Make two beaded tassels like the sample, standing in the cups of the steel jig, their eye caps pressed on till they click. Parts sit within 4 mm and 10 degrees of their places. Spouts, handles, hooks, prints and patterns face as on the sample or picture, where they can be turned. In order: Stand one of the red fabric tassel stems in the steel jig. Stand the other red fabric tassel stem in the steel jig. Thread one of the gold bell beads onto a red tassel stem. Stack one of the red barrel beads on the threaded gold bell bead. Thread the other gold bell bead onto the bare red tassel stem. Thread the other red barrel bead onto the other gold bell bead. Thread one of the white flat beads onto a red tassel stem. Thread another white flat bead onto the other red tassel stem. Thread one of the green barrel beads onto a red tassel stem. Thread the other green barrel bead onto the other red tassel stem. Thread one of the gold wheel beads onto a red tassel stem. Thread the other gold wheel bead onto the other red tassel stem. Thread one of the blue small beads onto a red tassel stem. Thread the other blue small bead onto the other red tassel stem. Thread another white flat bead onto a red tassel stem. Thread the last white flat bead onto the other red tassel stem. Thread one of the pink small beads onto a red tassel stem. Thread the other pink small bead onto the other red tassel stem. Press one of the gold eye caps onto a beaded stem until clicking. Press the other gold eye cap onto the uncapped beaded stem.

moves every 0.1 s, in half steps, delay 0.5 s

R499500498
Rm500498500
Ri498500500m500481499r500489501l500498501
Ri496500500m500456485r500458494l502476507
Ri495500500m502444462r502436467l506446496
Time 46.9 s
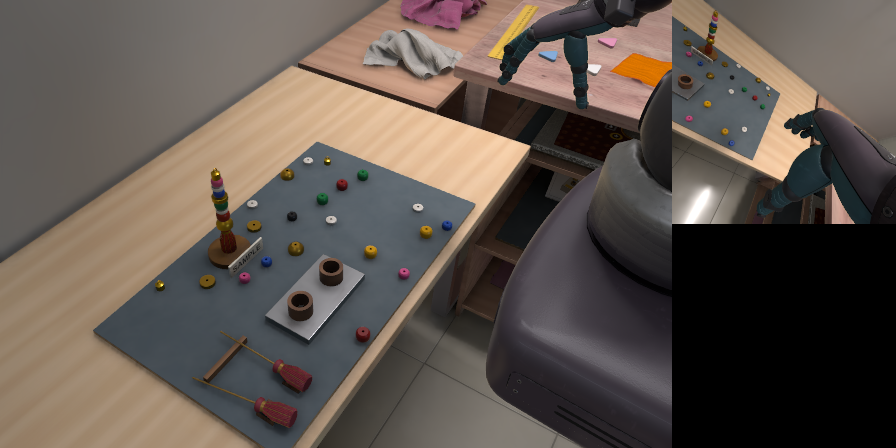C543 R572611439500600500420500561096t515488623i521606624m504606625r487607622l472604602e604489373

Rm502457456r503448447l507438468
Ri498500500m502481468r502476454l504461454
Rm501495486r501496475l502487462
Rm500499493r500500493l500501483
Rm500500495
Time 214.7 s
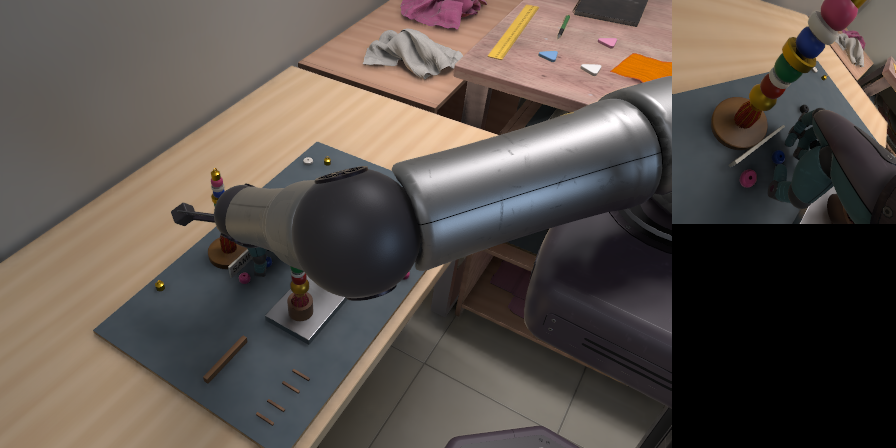C543 R468684421501600500515500599015t517526606i517568607m506543574r490540566l479539560e503580331

Rt500502500i501495500r501500500
Rt500499499i500499499m500500499
Rt500502498i500497497m500500497r500500498l500500498
R503500500t501505497i501495496r500500497
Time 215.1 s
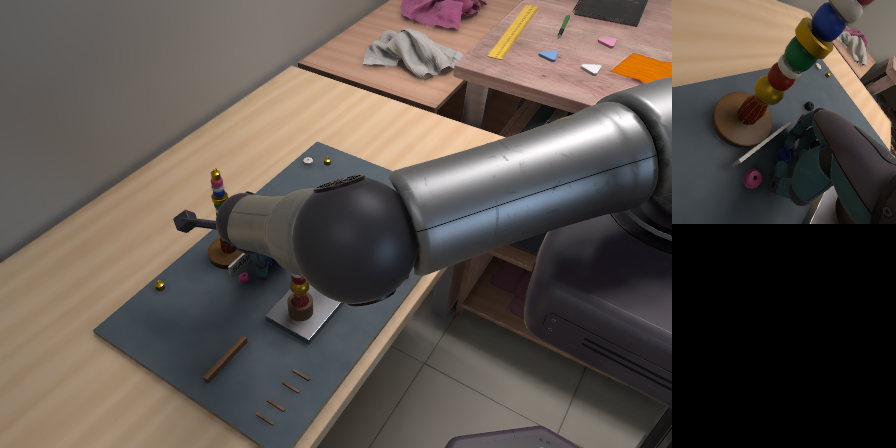C543 R468686421501600500515500599008t517531606i518563608m506543575r490540566l479539560e503582332

Rm500500497l501500497
R503496500t501506498i501494498m500500497r500500497
R503482500m500500497r500500497l501501497
R503462500t500505498m500500497
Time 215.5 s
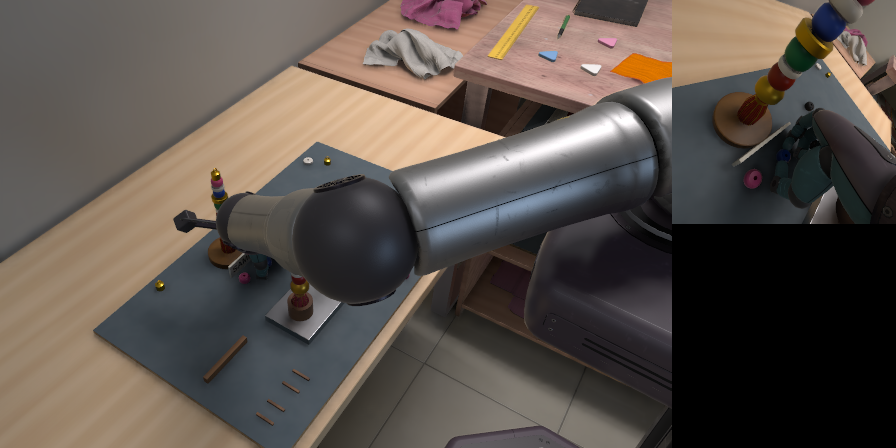C543 R468686421501600500515500599007t517530606i518561608m506543574r490540566l479539559e503582332

R507428499500498500500m500500497r500500497l500500498
R517398496m500500497r500500497l500500498
R530378492500496500500
R546372486500496500500m500500497r500501497l500500498
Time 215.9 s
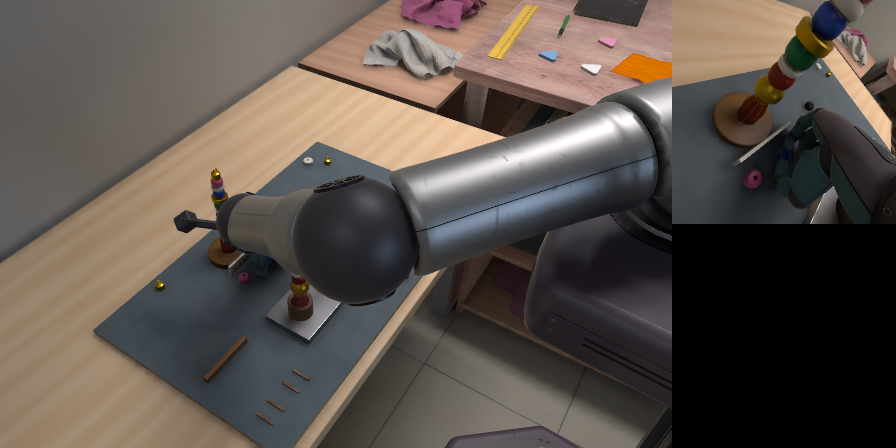C543 R468686421500600499515500599005t518532606i518561608m506544570r490540562l479540556e503581332

R561374485500496500500
R572378480500494500500m500501498l500501498e543388461
R583386476e551390461
R590394473500494500500m500501499r499501499e558394463
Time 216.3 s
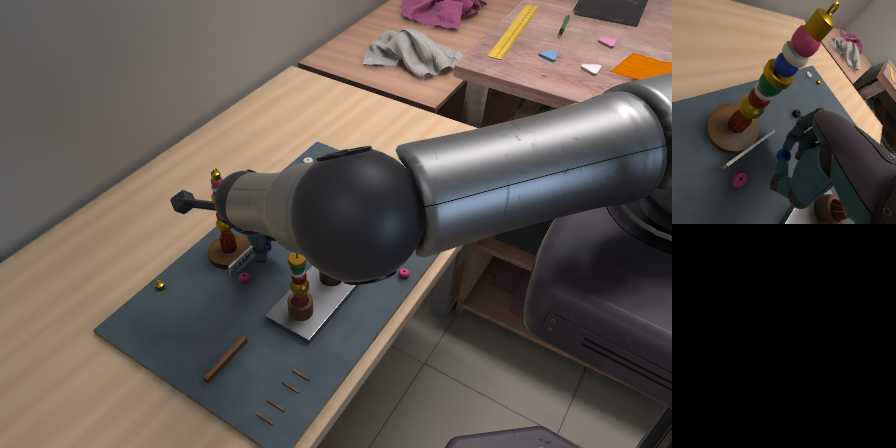C543 R470671420500600500514500599005t518532606i518561608m506544566r490540559l479540553e504569329

R597414469
R596436467499494498500
R579470472r500502499l500501500
R557494480499496498500
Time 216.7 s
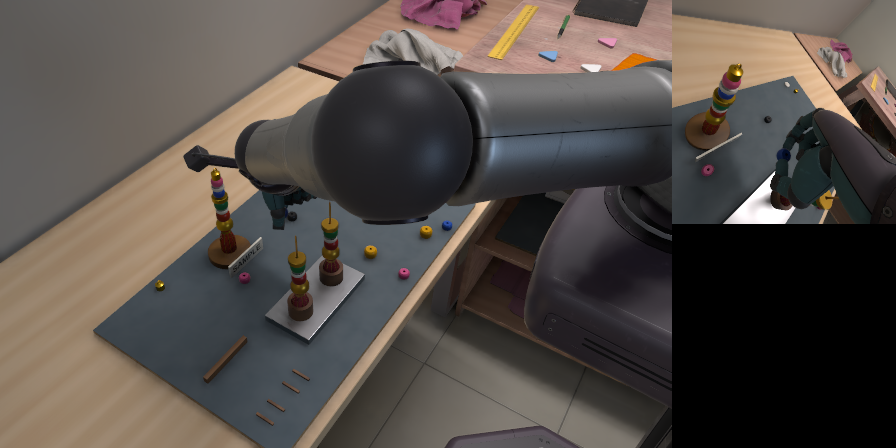C543 R481651418500600500511500599005t518532606i518561608m506544564r490541557l478541551e510549323

R534506487
R516506494502498499500
hold
hold
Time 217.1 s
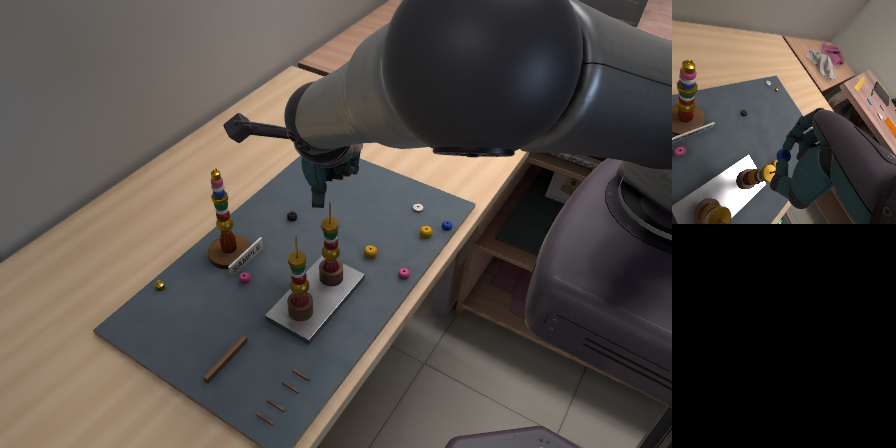C543 R495639412500600499508501600006t518532606i518561608m506545563r490542556l478541551e519534318

hold
R493500501
R487500500
R483502502
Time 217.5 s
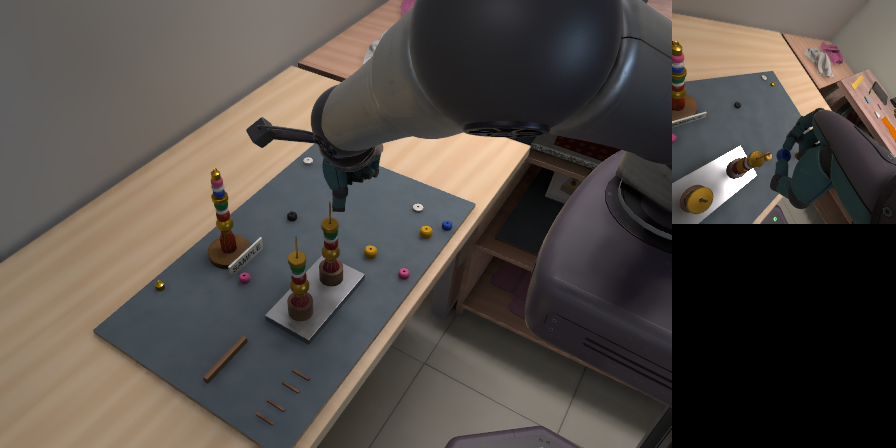C543 R499640411501600500507500600006t518532606i518561608m506545563r490543555l478542551e521533317

R486502502
R491506502498500501500
R496508501
R500510500
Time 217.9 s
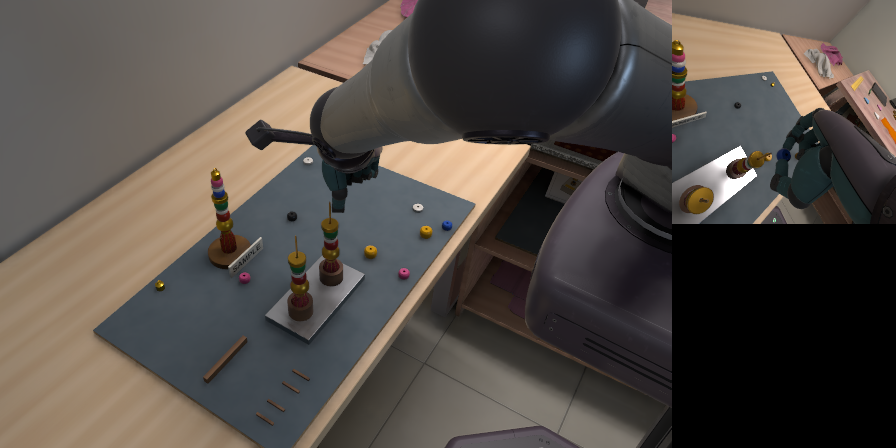C543 R498640411501600500506500600006t518532606i518561608m506545563r490543555l478542551e520534317

R503514500
R503522500501500504500
R504532502501500510500
R503540500502500514500
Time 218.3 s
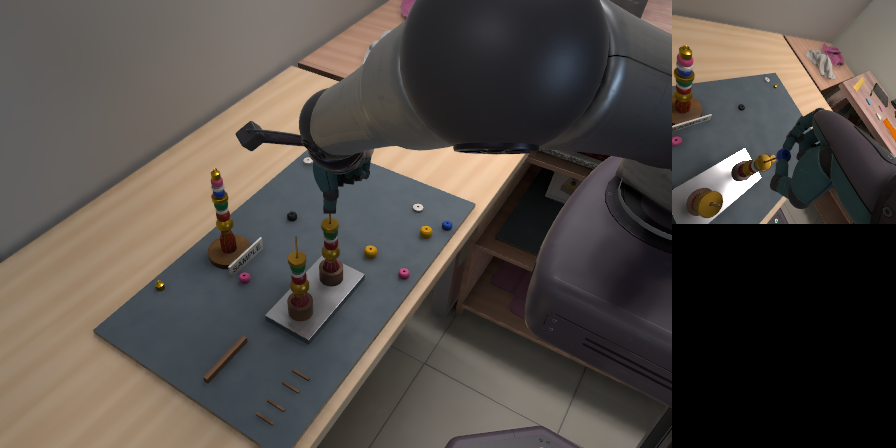C543 R496641411501600500506500600006t518532606i518561608m506545563r490543555l478542551e519535318

R504540499502500514500
R503536500500500513500
R503526500501500510500t500503499i501495498
R503518500t500501499i500498499
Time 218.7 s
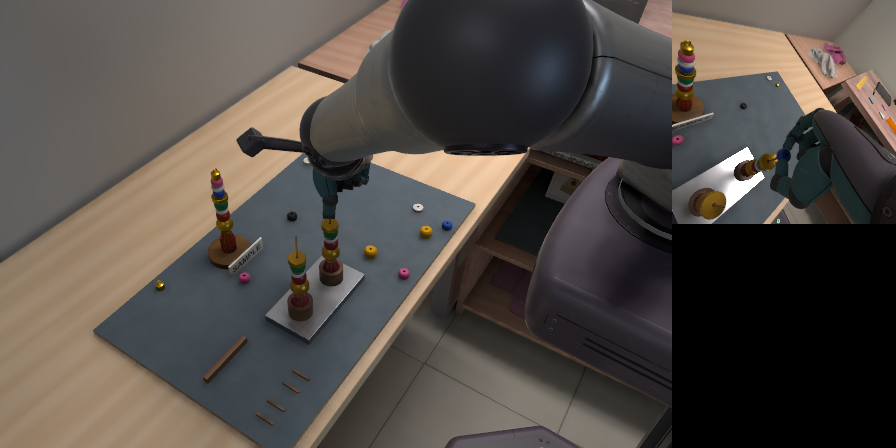C543 R496645411499600500506500600006t518532606i518561608m506545563r490543555l478542551e518536319

Rt500499500i500501500
R503504500t500496502i500503500
Rt500494501i500505499
Rt499493500i499507499m500499505r500498504l501498503
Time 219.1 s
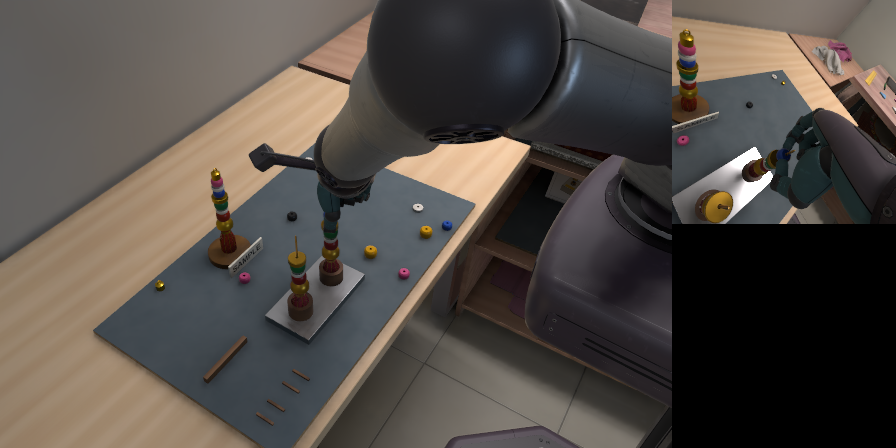C543 R495651411491600500506500600006t518532606i518561608m506545563r490543555l478542551e515536323

Rt499496499i499505500m500498507l500499503
Rt499499499m500498508r500498507l500499504
Rm500500506r500500504l500499502
R510498502498498501500t500501500i500499500m500501504r500500503l501498504
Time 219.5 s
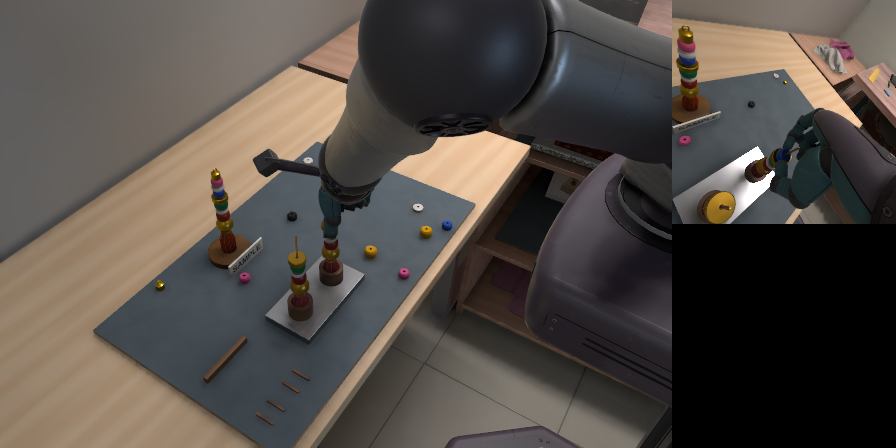C543 R495652411490600501506500600011t518529607i518564608m506545563r490543555l478542551e514537324

R518496503500492503500r500500502
R542498512500484506500r500500502l501499504
R569504525501472507500m500500501r500500502l500500502e497418659
R589514539501466510500i500501500r500500502e494432704
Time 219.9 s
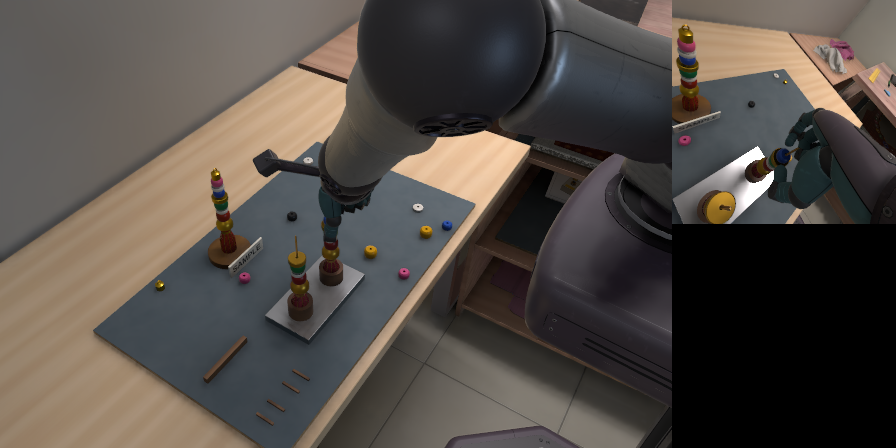C543 R495652411490600500506500600016t517525606i517569608m506543571r490541561l478541555e514537324

R600526551499460514500e490472728
R605538557497460515500t500499500r500499501e490516730
R606546562495460515500e495554726
R609552565493462514500e505580717
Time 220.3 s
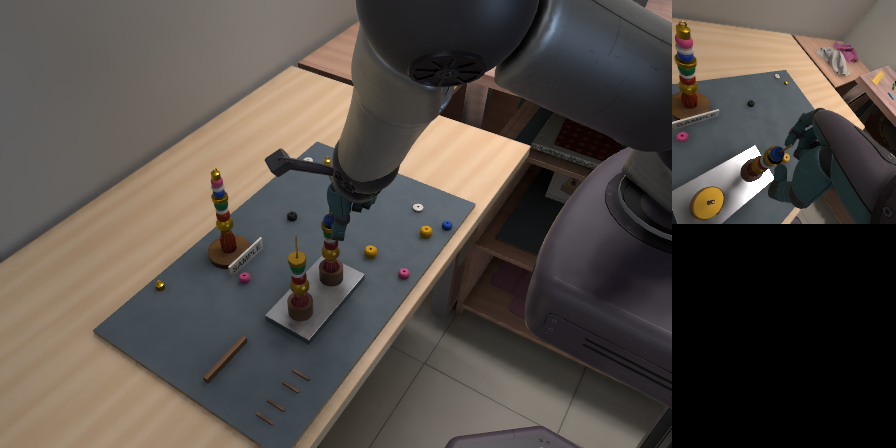C543 R501653413489599500499500600015t517526606i517568608m506544574r490541564l479539559e514528337

R608556568493464514500e520602704
R608562570493464514500
R605566570493462514500
R600568567492460512500
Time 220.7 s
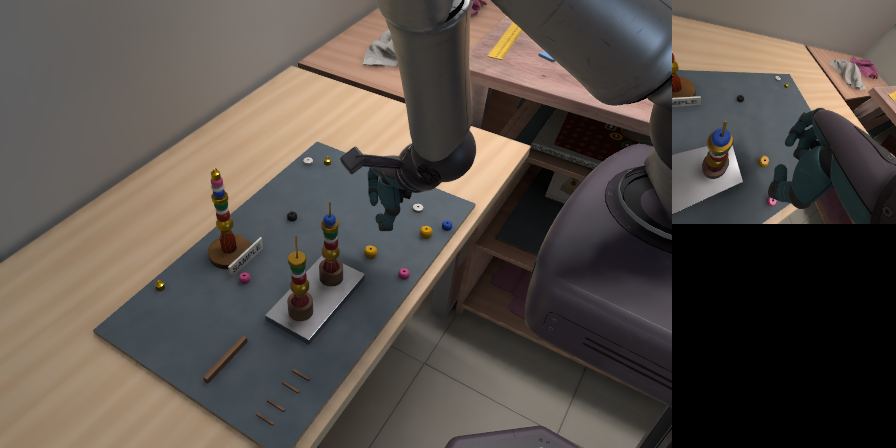C543 R517658423483598497477499597016t517525606i517569608m506544574r490540566l478539559e512528374

R588570559492458512500e570616630
R569564543494460511500e557604594
R545550527494468508500
R523532512497478505500
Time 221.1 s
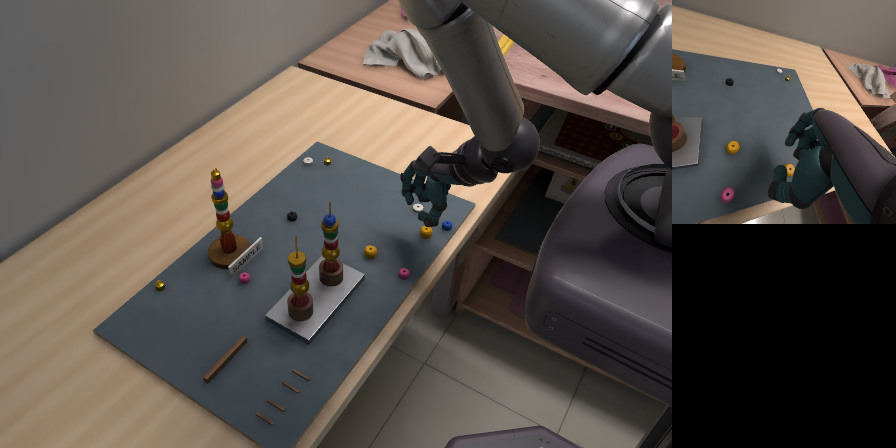C543 R534668434477597489457500590016t517525606i517569608m506544574r490540566l478539559e516545406

hold
hold
hold
hold
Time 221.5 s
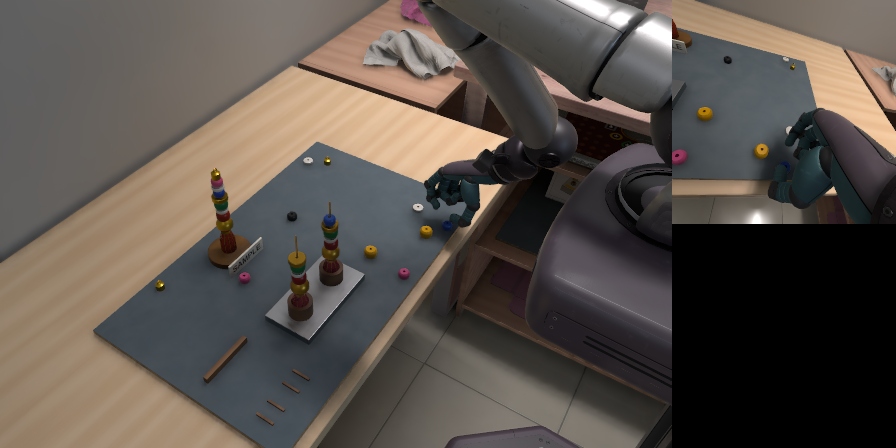C543 R546679442475595480438500578016t517525606i517569608m506544574r490540566l478539559e526562425

hold
R502500499
R500500497
hold
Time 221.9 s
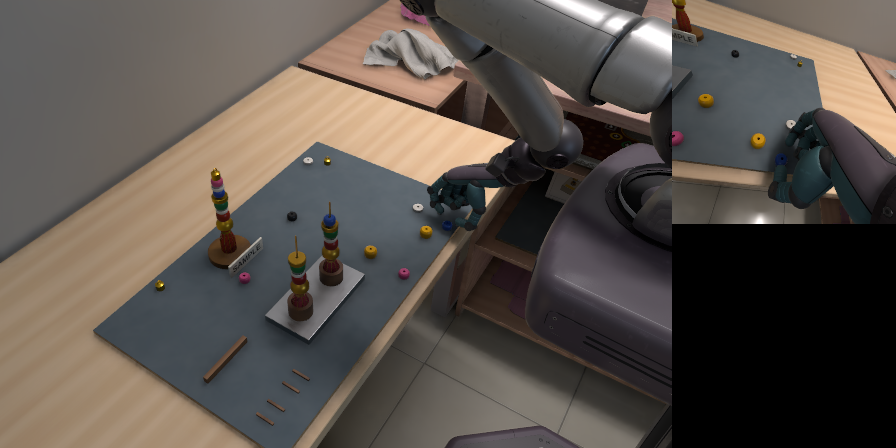C543 R547681443475594478434500575016t517525606i517569608m506544574r490540566l478539559e527565426

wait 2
R498510501
R497520503t500501500
R497528503t500503499i500497499m500500499r500500499
R500526503t501505500i501495500m499500500r500501500
R501520502m500500501r500500501
Ri500496500m500500501r500500501
R502504499i500495500
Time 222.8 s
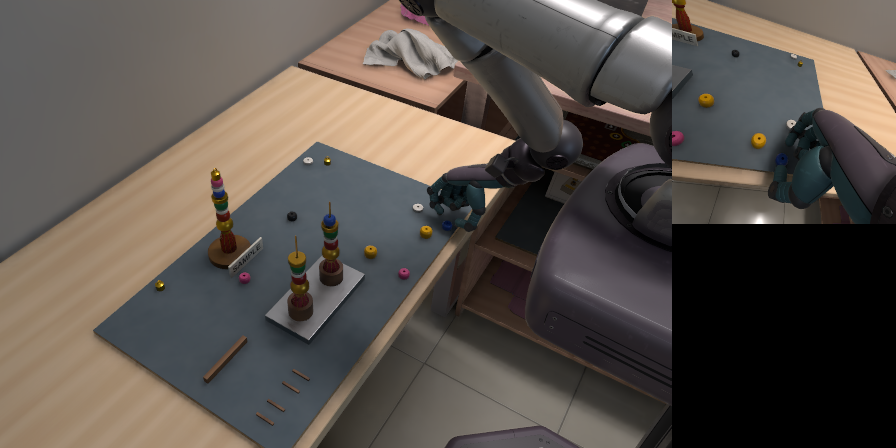C543 R547681443475594478434500575016t517525606i517569608m506544574r490540566l478539559e527565426

Rt499501500i500495500
Rt500502500i501495500
Rt500500499i500499499
Rt500502498i500498498m500500498r500500498l500500499
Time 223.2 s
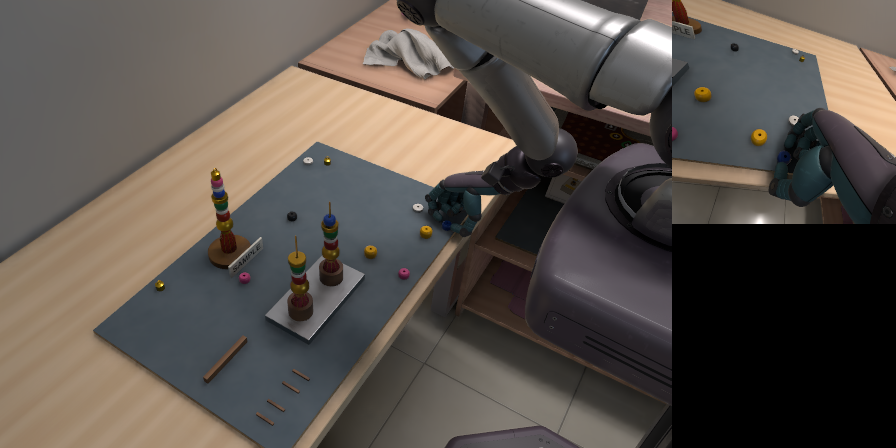C543 R546686443475594478434500575010t518529606i518565608m506543574r490540566l478539559e528569427

Rt501505497i501496497m500500497r500500497l501500497
R500492497500502500500m500500497
R499480496500508500500t500505498i501494498m500500497r500500497l501501497
R488458486500516500500m500500497r500500497l501501497
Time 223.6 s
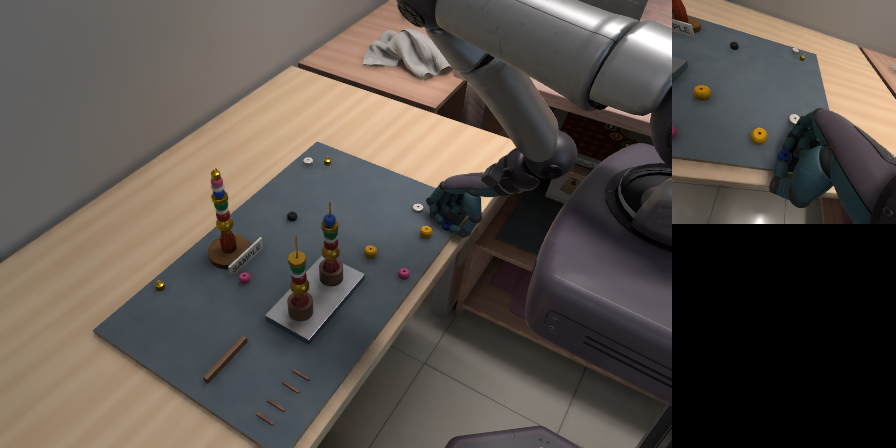C543 R546686443475594478434500575007t517530607i518561608m506543575r490540566l478539559e528569427

R472434471500526500500m500500497e474424464
R454416453500530500500t500505498i501493497m500500497r500500497l500500498e462400440
R439408439500532500500e454384419
R431408430500530500500m500500497r500500497l500500498e456382403
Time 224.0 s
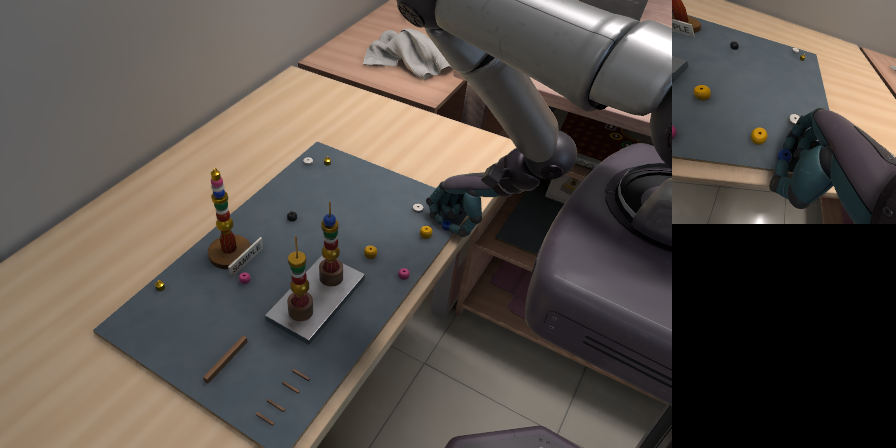C543 R546686443475594478434500575006t518532606i518561607m506543572r490540564l479539557e528569427

R425412425498528501500e463380389
R421418423498526501500m500500497r500501498l500501498
R419422422498526501500
R416424422500526500500
